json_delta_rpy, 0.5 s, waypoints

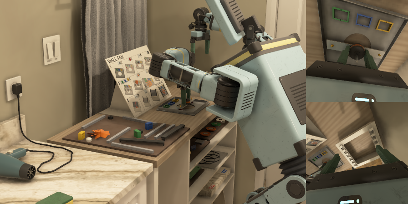R 659 -314 214, 0 0 -100, 0 -100 0, 110. L 514 -28 36, -1 -1 -100, 30 -95 0, 43. Base. Camera -960 1743 706, 66 -69 -28, -72 -69 0

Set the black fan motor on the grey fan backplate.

{"right": {"position": {"x": -0.2, "y": 0.1, "z": 0.1}}, "left": {"position": {"x": 0.1, "y": 0.0, "z": -1.9}, "rotation": {"roll": 0.0, "pitch": 0.0, "yaw": -0.1}, "grip": 0.48}, "base": {"forward": -0.7, "left": 0.0, "turn_left": 0.0}}
